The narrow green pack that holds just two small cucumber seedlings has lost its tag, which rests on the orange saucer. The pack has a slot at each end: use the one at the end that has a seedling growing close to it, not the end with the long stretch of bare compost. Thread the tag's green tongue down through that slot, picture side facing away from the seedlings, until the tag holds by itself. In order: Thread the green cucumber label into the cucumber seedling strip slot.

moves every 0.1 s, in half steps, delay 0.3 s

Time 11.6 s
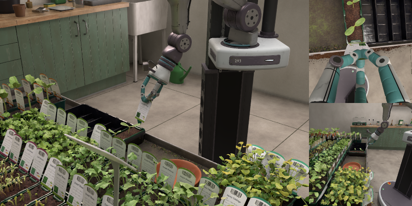C524 R490625533449581471470514594000t500496622i503502623m494503619e524521553

R500512500
R499512497
R497512496
R499508497
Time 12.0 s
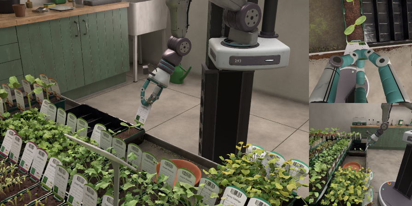C524 R490628533449581471470514594000t500496622i503502623m494503619e523523552

hold
hold
hold
R499502502
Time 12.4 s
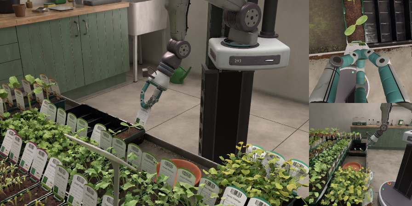C524 R490630533449581471470515594000t500496622i503502623m494503619e522526551

R499508502
R497514501
R496516500
R495520497
R493522496501500498500
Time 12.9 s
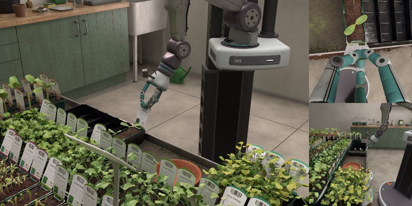C524 R490630533449581471470514594000t500496622i503502623m494503619e521526551

R493520496m527484473
hold
R496506495
R498496499
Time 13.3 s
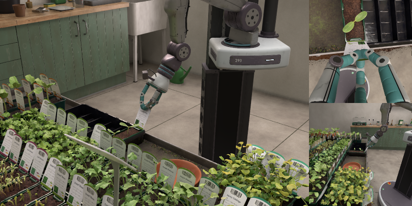C524 R490632534449581471470515594000t500497622i504502623m494503619e520528551

R498490499m527484472
R500486500500502500500
R502488501
hold
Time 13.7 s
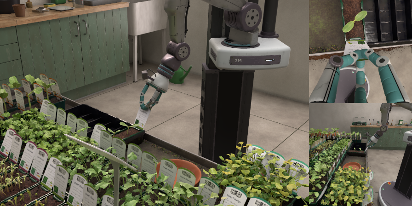C524 R489632534449581472470514594000t500497622i503502623m494503619e521527551

hold
hold
R502504501504496502500
R502510501504494505500
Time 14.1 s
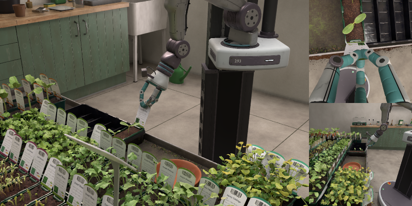C524 R489630534449582472471515595000t500497622i503502623m494503619e522525552

R498516499503494504500
R496520498
R495524497
R494526494
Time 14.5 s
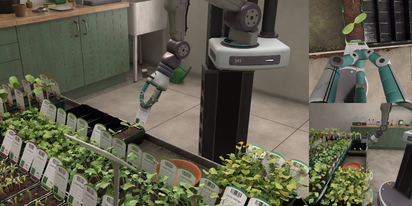C524 R489631534449581472468513594000t500496622i503502623m494503619e521526552

R495526493501500498500
R495520493
R496510495
R499498497m527484473
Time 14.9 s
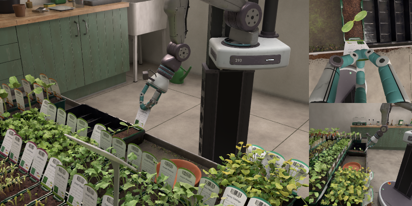C524 R489633534448580471467512594000t500497621i504502623m494503619e520529551

R501490498
R502484501
Rm528484472
R501494503
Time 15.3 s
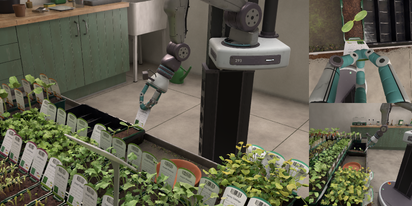C524 R489632534449581472468512594000t500497621i503502623m494503619e520528551

hold
hold
R500504500
R501508498t500527477i467481460m527484472
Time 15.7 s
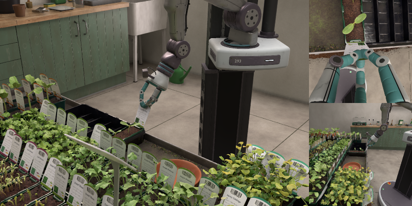C524 R489630534449581472468512594000t500497622i503502623m494503619e521526552

Rt500520485i474485473m522488482
R502502501t500504496i491495492m507496496
Rt500492501i506504500m496503503
Rt500491502i508505501m494504504
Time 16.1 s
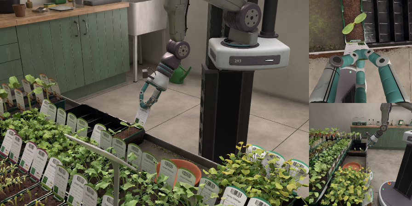C524 R489631534449581472468512594000t500497622i503502623m494503619e521526552

Rt500492502i507504501m494504504
Rt500495501i505503501
Rt500498500i502501500m499501500
Rt500496500i504502500m497502500
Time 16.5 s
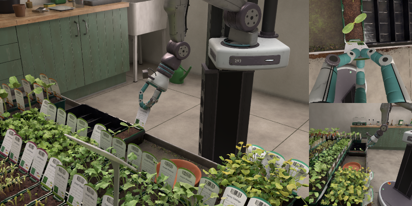C524 R489631534449581472468512594003t500492622i506503622m492505621e521527552

R500498500t500497500
R502496501t500495500i505503500m496502500
R504494502t500496500m496502500
R506490501t500495500i505503500m496502500
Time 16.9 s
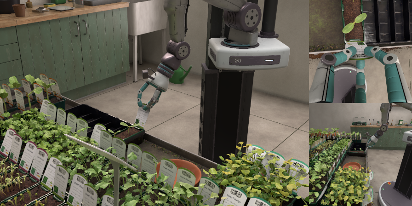C524 R489631534449581472468512594018t500484623i513508623m486508623e521527552

R511472506t500496500i504503500m496503500
R516452509t500495500i505503500m496503500
R518434509t500495500i505503500m495503500
R514426508t500495500m496503500
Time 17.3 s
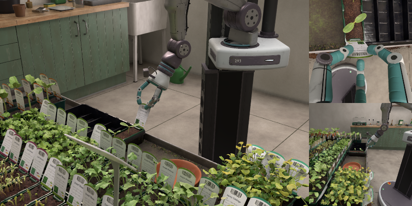C524 R490629534449581472468512594028t500479623i518510623m482510624e521526552

R511432506t500495500i504502500m495503500
R507444504i503502500
R504468502
R502488501
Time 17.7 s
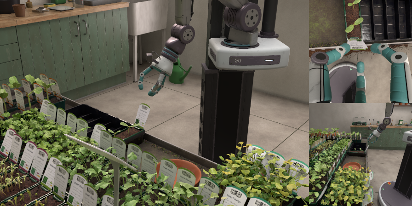C524 R493616536449581472467512594040t500473623i523513623m477513624e529514556

hold
hold
hold
hold
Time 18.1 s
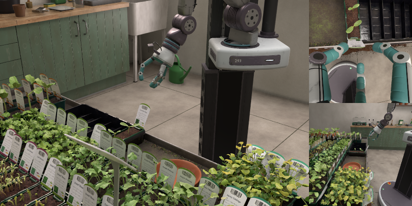C524 R494610537449581472468512594046t500470623i526515623m474515624e534507559

hold
hold
hold
hold
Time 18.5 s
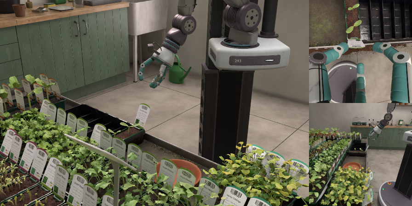C524 R494610537449581472468512594046t500470623i526515623m474515624e534507559

hold
hold
hold
hold
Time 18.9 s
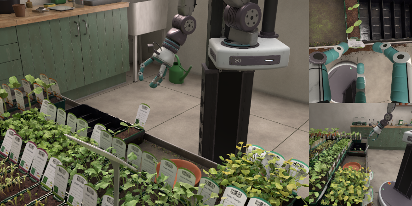C524 R494610537449581472468512594046t500470623i526515623m474515624e534507559

done
